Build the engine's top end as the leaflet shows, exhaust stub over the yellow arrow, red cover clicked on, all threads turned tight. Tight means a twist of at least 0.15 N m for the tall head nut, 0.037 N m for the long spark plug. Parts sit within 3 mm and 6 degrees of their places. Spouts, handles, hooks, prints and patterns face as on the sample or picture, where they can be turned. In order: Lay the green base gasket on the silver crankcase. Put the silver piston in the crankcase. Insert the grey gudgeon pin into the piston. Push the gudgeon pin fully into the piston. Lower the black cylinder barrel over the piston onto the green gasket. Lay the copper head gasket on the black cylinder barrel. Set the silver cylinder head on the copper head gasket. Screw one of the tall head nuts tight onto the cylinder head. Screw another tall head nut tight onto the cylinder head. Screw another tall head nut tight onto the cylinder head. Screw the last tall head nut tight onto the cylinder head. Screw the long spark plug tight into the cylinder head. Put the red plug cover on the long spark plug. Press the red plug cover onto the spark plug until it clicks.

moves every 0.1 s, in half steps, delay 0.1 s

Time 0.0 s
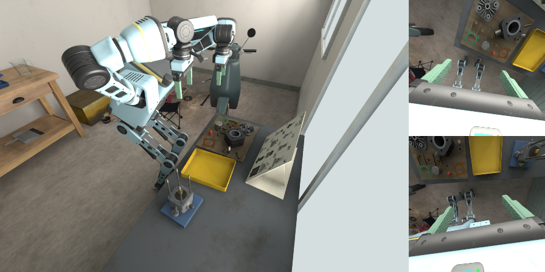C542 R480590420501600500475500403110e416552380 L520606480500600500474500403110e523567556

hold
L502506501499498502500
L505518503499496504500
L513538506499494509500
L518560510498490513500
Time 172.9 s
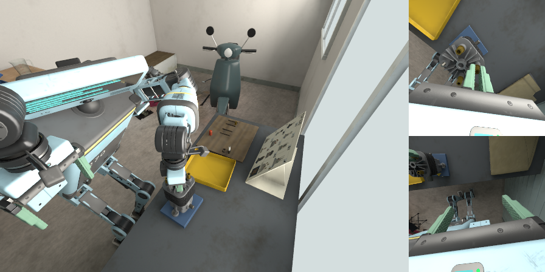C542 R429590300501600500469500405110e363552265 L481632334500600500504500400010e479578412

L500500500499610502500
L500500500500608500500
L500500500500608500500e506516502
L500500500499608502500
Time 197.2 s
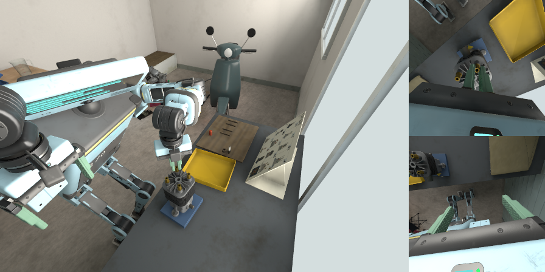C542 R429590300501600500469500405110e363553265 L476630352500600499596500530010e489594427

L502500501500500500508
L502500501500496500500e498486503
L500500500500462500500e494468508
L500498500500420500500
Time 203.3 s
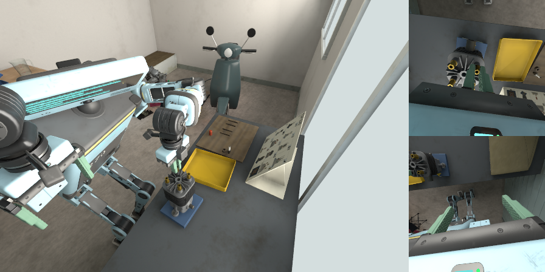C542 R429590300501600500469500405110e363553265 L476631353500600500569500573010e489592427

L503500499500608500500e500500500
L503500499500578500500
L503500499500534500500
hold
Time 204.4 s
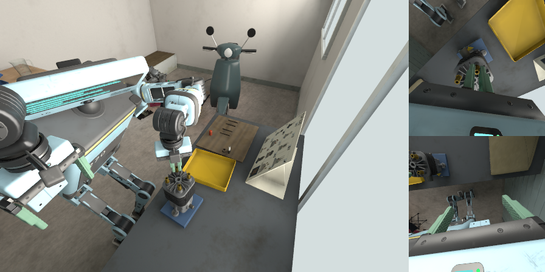C542 R429590300501600500469500405110e363553265 L476632353500600500597500525010e489593427

hold
hold
L498500499500492500500
L498500499500456500500
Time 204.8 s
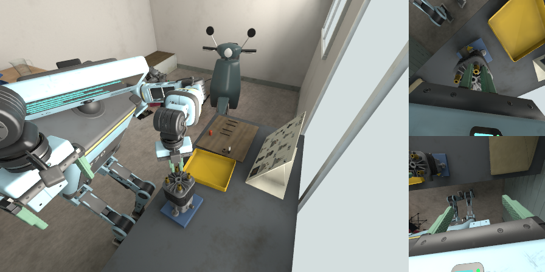C542 R429590300501600500469500405110e363553265 L477632353500600500597500526018e489593427

L500500500500416500500
L500500500500396500500e497482508
L500500500500392500500
L500500500500390500500
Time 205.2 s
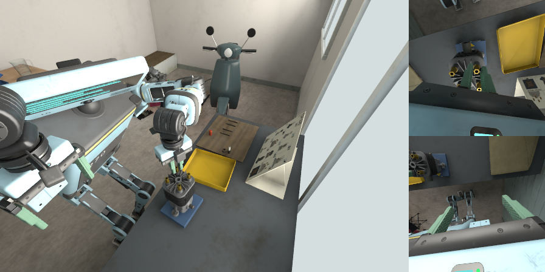C542 R429590300501600500469500405110e363553265 L476632352500600500571500570018e489591428

L500500500500390500500e495478504
L499500502500392500500
L500498500500392500500
L500500500502390501500e494482501
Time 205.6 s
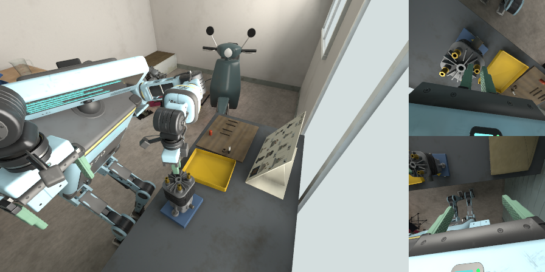C542 R429590300501600500469500405110e363552265 L476631353500600499499501600018e488587429

L500500500500392500500
L500500500500392500500e492476504
L500500500500390500500
L500500500500392500500
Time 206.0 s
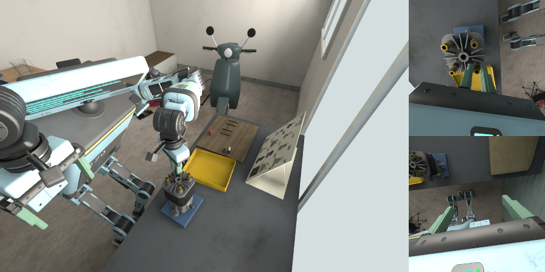C542 R429590300501600500469500405110e363553265 L476632353500600500427500568018e486583429

L500500500500392500500e490474500
L500500500500392500500
L500500500500392500500e487470501
L500500500500392500500
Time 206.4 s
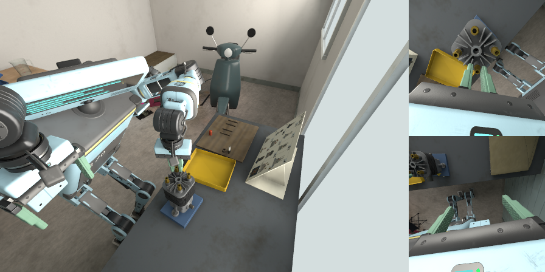C542 R429590300501600500469500405110e363553265 L476632353500600500400500495018e484578430

L500498500500392500500
L500500500500392500500e487474501
L500500500500390500500
L500500500500392500500e482470498
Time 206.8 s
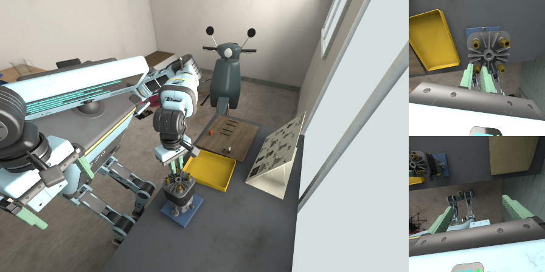C542 R429590300501600500469500405110e363553265 L476632353501600500435500424018e482572430

L500500500500392500500
L500498500500392500500e479468498
L500500500500390500500
L500500500498392499500e476468496
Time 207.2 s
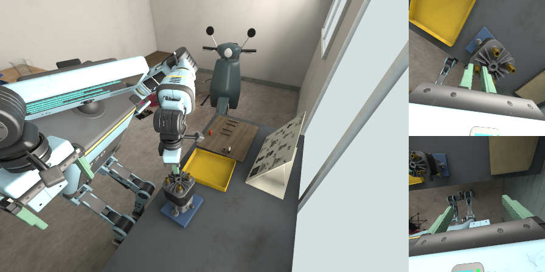C542 R429590300501600500469500405110e363553265 L476632353500600500510500400018e478566429

L500500500500398500500
L500498500500436500500
L500500500500476500500
hold
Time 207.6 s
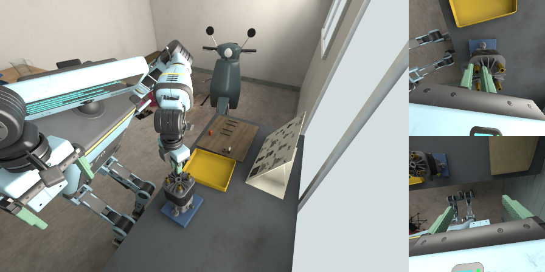C542 R429590300501600500469500405110e363553265 L476632353500600500570500428018e474560428

L500500500500502500482
hold
hold
hold
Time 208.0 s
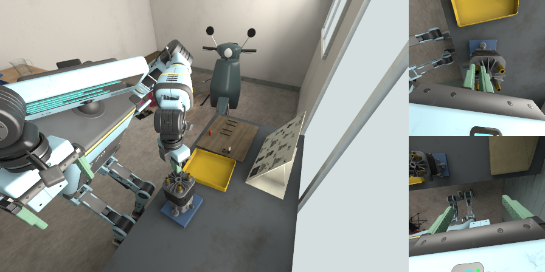C542 R429590300501600500469500405110e363553265 L476632353500600500571500429011e474560428

L500500500500508500500
L498500499500544500500e532540510
L500500500500584500500e556580514
L500500500499604502500
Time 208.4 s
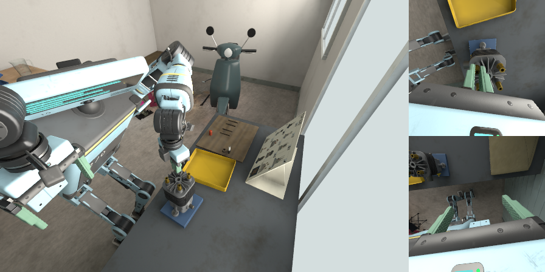C542 R429590300501600500469500405110e363553265 L476632353501600500560500420010e477564429

L500500500499608502500
L500500500499610502500
L500500500499610502500
L500500500500608500500e511526498
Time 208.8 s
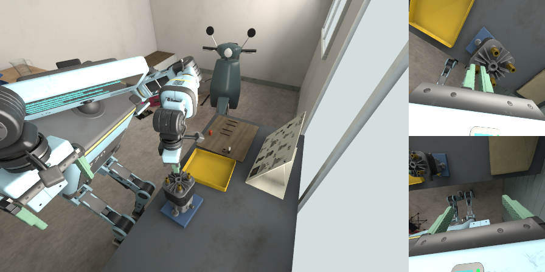C542 R429590300501600500469500405110e363553265 L476632352501600500476500403010e484578430

L500500500500608500500
L499500502502608501500e508522498
L499500502502608501500
L501500503502610501500e503508499
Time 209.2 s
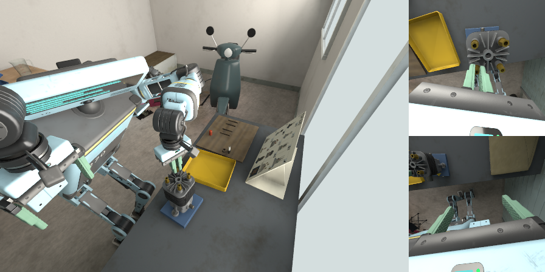C542 R429590300501600500469500405110e363553265 L476632352501600499414500449010e486583429

L501500503502610501500
L501500503502608501500e504512498
L502500501502608501500
L502500501500608500500
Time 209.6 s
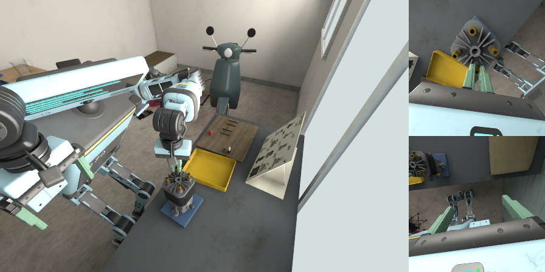C542 R429590300501600500469500405110e363553265 L476632352500600499402500518010e487584429

L502500501500608500500e505520496
L502500501500608500500
L502500501500608500500e503516495
L503500502500610500500
